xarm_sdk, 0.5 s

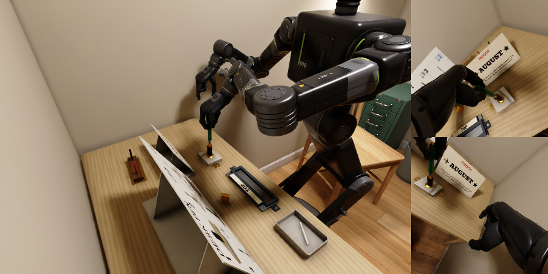R 370 -307 172, 0 0 -100, 95 30 0, 42, tips 15 8 124, 15 85 126, 6 44 74, -10 40 66, -22 39 60. L 417 -52 166, 6 0 -100, -98 -17 -6, 6, tips 16 -35 124, 24 -57 126, 6 -55 125, -11 -43 56, -22 -42 50. Base. Camera 596 679 633, -18 -80 -57, -97 23 -3
right.set_servo_cartesian([370.0, -306.8, 172.1, -180.0, 0.2, 107.7])
right.set_gripper_position(368)
right.move_thumb(15.1, 8.0, 124.3)
right.move_index(14.9, 85.5, 125.5)
right.move_middle(6.0, 43.7, 74.3)
right.move_ring(-10.0, 40.0, 66.1)
right.move_little(-21.7, 38.6, 59.6)
left.set_servo_cartesian([417.2, -52.4, 166.0, -176.8, -0.3, -80.1])
left.set_gripper_position(57)
left.move_thumb(15.8, -35.0, 124.4)
left.move_index(23.7, -57.5, 125.6)
left.move_middle(5.7, -55.4, 125.5)
left.move_ring(-10.6, -42.9, 55.9)
left.move_little(-22.3, -41.6, 50.5)
base.move(0.0, 0.0, 0.0)

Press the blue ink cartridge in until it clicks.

right.set_servo_cartesian([370.0, -306.6, 172.2, -180.0, 0.2, 107.7])
right.set_gripper_position(371)
right.move_thumb(15.2, 7.8, 124.3)
right.move_index(15.0, 85.9, 125.5)
right.move_middle(5.7, 43.4, 74.1)
right.move_ring(-10.0, 39.9, 66.1)
right.move_little(-21.2, 38.8, 59.0)
left.set_servo_cartesian([417.5, -52.6, 146.0, -178.2, -0.2, -80.6])
left.set_gripper_position(0)
left.move_thumb(17.0, -43.8, 121.9)
left.move_index(22.2, -50.3, 123.2)
left.move_middle(5.7, -53.4, 125.4)
left.move_ring(-10.8, -43.0, 55.8)
left.move_little(-21.7, -41.6, 50.8)
